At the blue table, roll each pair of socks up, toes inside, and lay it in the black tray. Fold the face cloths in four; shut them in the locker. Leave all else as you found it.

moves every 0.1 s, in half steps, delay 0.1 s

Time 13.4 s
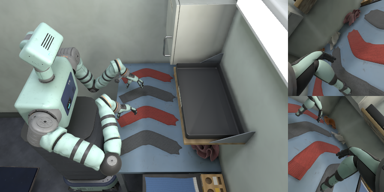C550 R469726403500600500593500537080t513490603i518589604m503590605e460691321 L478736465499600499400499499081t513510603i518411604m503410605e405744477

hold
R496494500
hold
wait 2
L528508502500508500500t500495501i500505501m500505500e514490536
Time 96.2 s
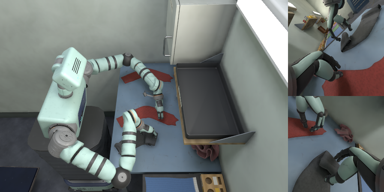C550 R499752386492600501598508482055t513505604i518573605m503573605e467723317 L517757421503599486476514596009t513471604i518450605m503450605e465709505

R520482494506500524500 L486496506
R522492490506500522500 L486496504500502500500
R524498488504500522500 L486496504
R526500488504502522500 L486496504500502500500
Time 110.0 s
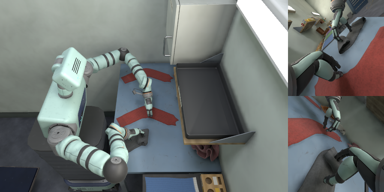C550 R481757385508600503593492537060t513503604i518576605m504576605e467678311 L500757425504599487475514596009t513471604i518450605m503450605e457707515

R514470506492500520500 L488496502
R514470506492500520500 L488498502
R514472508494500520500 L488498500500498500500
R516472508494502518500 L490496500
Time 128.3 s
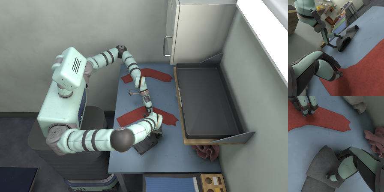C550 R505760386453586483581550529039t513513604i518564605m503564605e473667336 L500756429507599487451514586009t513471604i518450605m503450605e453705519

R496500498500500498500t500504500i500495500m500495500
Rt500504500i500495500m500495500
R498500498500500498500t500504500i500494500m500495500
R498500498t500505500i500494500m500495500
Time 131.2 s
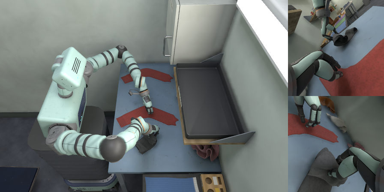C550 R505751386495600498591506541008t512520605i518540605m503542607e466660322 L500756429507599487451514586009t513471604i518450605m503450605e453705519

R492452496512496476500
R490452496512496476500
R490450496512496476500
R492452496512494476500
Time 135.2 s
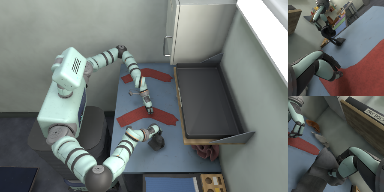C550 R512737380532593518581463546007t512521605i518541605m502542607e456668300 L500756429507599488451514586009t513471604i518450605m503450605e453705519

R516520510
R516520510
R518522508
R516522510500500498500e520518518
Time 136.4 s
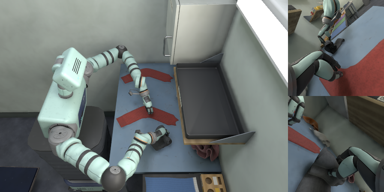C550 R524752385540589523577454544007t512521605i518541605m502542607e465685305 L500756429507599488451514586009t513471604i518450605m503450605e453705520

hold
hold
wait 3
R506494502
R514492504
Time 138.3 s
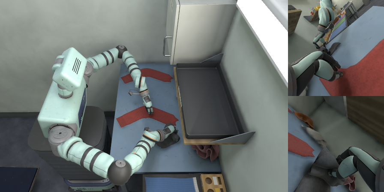C550 R537752389544587523577450541007t512521605i518541605m502542607e469688312 L500756429507599488451514586009t513471604i518450605m503450605e453705520

R498496500
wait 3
R490498496504502492500
R482498494508502486500
R478498492508500482500
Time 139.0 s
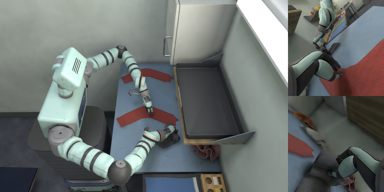C550 R536752389546586524576448540007t512521605i518541605m502542607e469690311 L500756429507599487451514586009t513471604i518450605m503450605e453705520

R478498492508500482500
R480498492510502482500
R480498492508502484500
R480500492506500490500t506542480e492520490
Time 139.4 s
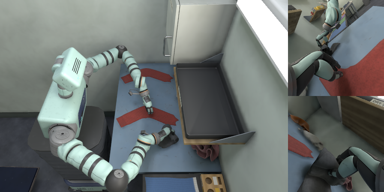C550 R533752387557577528569437535007t512521605i518541605m502542608e466698306 L500756429507599487451514586009t513471604i518450605m503450605e453705520

R482502494504500494500m503483489e494510494
R482504494502500496500
R482504492502500496500
R482504492
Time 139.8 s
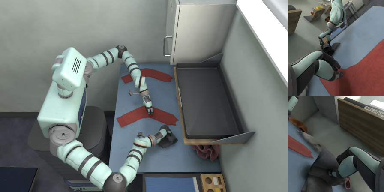C550 R529752386561574531566432533007t512522605i518542605m502542608e464701303 L500756429507599487451514586009t513471604i518450605m503450605e453704520

R482504492502500496500
R482504492
R480506492
R480506494
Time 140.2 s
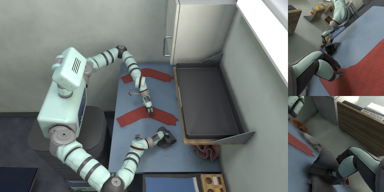C550 R525754384562572531564430532007t512522605i518542605m503542608e462704301 L500756429507599488451514586009t513471604i518450605m503450605e453705519

R484506494
R490502496
hold
hold
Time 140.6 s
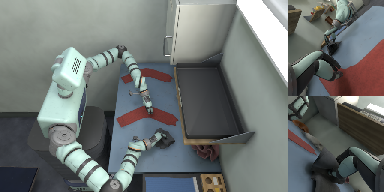C550 R522756383562572531564430532007t512522605i518542605m503542608e460705299 L500756429507599488451514586009t513471604i518450605m503450605e453705519

hold
R496498498496500508500 L500498500500498500500
R494498498492500514500t504533488i497482491m502491494 L502498500
R494498498492500516500t501505500i500511502m500517501e510468506 L502496500500498500500
R494498496492500516500t501477501i501536502m500538500 L504496500
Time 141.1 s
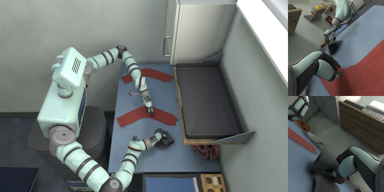C550 R522756383558576529568435534007t512522605i518542605m503543608e461702299 L501756429507599488450514586009t513471604i518450605m503450605e453705519

R494498496492500516500t501467498i500541499m498540498 L504496500500498500500
R496498496492500516500t501462494i498540494m499532496 L504496498
R494498496490500516500t500481496i498521495m500517496 L502498500500498498500
R494498496490500516500i499508498 L502498500
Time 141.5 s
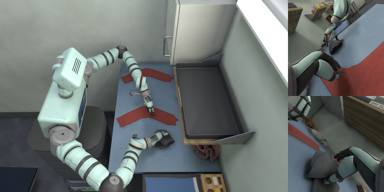C550 R521757382548584524575446538074t513496605i519582606m503583607e462696300 L502756429507599488449514585009t513471604i518450605m503450605e454705519

R494500498492500518500 L504496500500498500500
R496498498492500516500 L504496500
R494498496492500516500t500501500 L504498500500498500500
R492496496492500516500e508462518 L504498500500496500500
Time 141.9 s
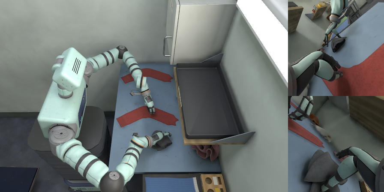C550 R520757381537591519581458541080t512488603i517589604m503590605e463689302 L503756429507599488448514584009t513471604i518450605m503450605e454705519

R492496496492500516500 L502496500
R490494498492500518500 L502496500
R490496498490500518500 L504498500500498500500
R492496496490500516500 L504498500
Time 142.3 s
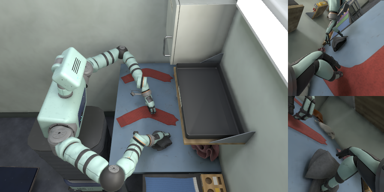C550 R518757380525596513586471543080t512489603i517589604m503590605e464681305 L504756429507599488447514583009t513471604i518450605m503450605e455705518

R492496496492500516500 L502496500500498498500
R492496496492500516500 L502496500
R492496496492500516500 L504496500500498500500
R492494498492500516500 L504496498
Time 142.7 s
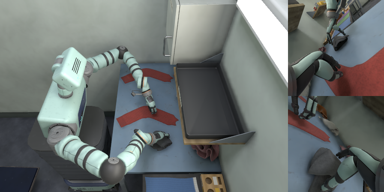C550 R516758379513599507588485544080t512489603i517588604m503590605e465674310 L506756429508599488445515583009t513471604i518450605m503450605e455705518

R500484502490500516500 L504498498500498500500
R508472504490500516500 L502498500500496500500
R510466506492500516500e500452544 L502496500
R510466506492500516500i500501500e500466538 L502496500
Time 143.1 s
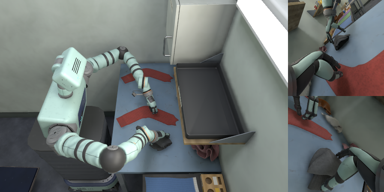C550 R516755379501600500589499545080t512489603i517588604m503590605e466664318 L507756429508599488444514581009t513471604i518450605m503450605e455705517

R510466506490500516500e502478532 L504498500500498500500
R510468506492500516500e504492520 L504498500
R506478506496500510500e506506506 L504496498500498498500
R504488504e506514496 L504496498
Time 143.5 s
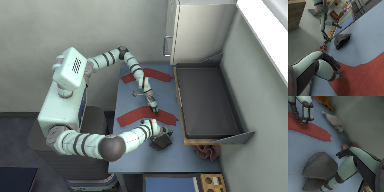C550 R518748380489599494588513545080t512489603i518589604m503590605e466658324 L508756429508599488443514581009t513471604i518450605m503450605e456706517

R504494502 L502496500500498500500
R504494502 L502498500
R504492504 L504496500500498500500
R504494504 L504496498
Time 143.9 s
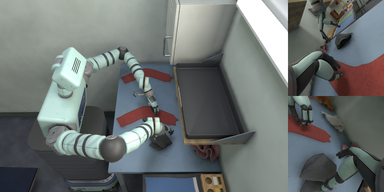C550 R520746381487599493588514545080t512489603i518589604m503590605e466660323 L509756429508599488442515580009t513471604i518450605m503450605e456706517

R502496500 L500496498500498500500
hold
hold
L498498500
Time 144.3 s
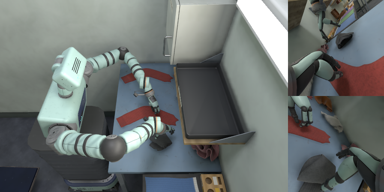C550 R521746381487599494588514545080t512489603i518589604m503590605e466660324 L510756429508599488441515579009t513471604i518450605m503450605e456706516

hold
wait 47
R500506498504492494500
R504516496508484486500
R504520494510482484500
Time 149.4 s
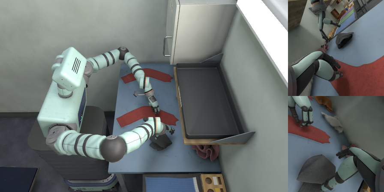C550 R521747381490599494587512547080t512489603i518589604m503590605e467661323 L510756430508599488441515579009t513471604i518450605m503450605e456706516

R504522494510484486500
R502522496506490490500
R498522498
R496524500
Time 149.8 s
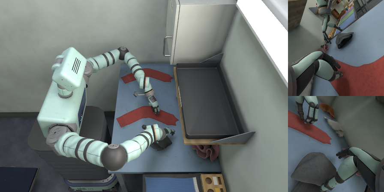C550 R523752381500600500582500557080t512489603i518589604m503590605e467667318 L510756429508599488441515579009t513471604i518450605m503450605e456706516

R496524500
R496522500
R496524500
R498524500
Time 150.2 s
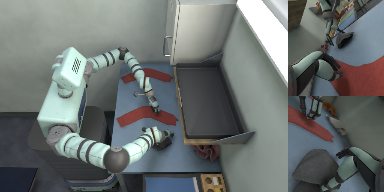C550 R523758381500600500582500557080t512489603i518589604m503590605e469671317 L510756430508599488441515579009t513471604i518450605m503450605e456706516

R498522500
R498512500
hold
hold
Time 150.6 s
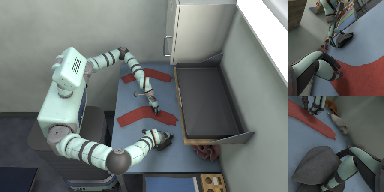C550 R523763381500600500582500557080t512489603i518589604m503590605e470675317 L510756429508599488441515579009t513471604i518450605m503450605e456706516

Rt501501500
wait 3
Rt500501500
Rt500509503i500494501m500496500
R496498498t500515502i500489501m500491500
Rt500518502i500486501m500487501
Rt500512500i500488500m500487500
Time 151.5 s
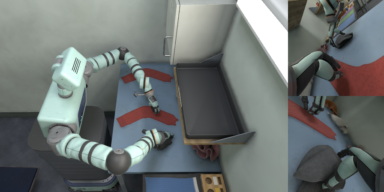C550 R523763380500600500582500557077t513495604i517583605m503586605e470675317 L510756430508599488441515579009t513471604i518450605m503450605e456706516

Rt500509499i500488500m500488500
Rt500510500i500488500m500488500
Rt500512500i500488500m500488500
Rt500512500i500488500m500488500
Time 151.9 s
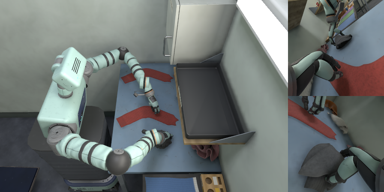C550 R523763380500600500582500557048t513509604i517569605m504571605e470675317 L510756430508599488441515579009t513471604i518450605m503450605e456706516

Rt500510500i500488500m500488500
Rt500510500i500488500m500488500
Rt500511500i500494500m500489500
Rt500505499i500494499m500494499
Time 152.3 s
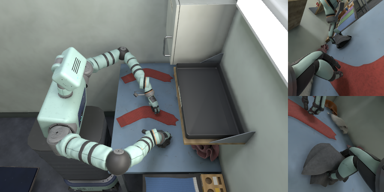C550 R523763380500600500582500557025t513519605i517556606m504558606e470675317 L510756430508599488441515579009t513471604i518450605m503450605e456706516

Rt501507498i500493498
Rt502521492i499483494m500492496
Rt504534486i499476490m500488495
Rt504535482i499475488m501487494
